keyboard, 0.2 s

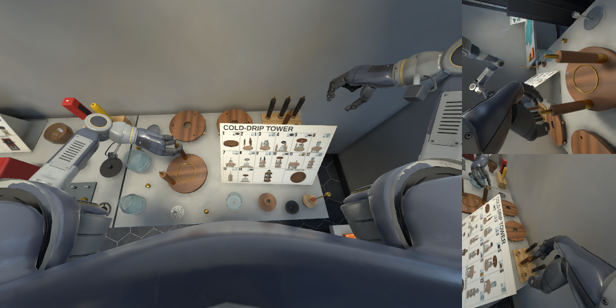R 337 402 355, -4 100 3, -72 -5 69, 43, tips 15 18 125, 23 76 125, 6 76 125, -10 40 66, -22 39 59. L -228 588 307, 48 71 52, -76 4 65, 44, tips 15 -17 124, 24 -76 125, 6 -76 125, -10 -41 66, -21 -39 60. Base. Head -3 66. Camera 767, 0 91 41, 100 0 0

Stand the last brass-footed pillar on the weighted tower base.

R> a15 f33 w33 q4 L> a5 r28 k1 q3 j1
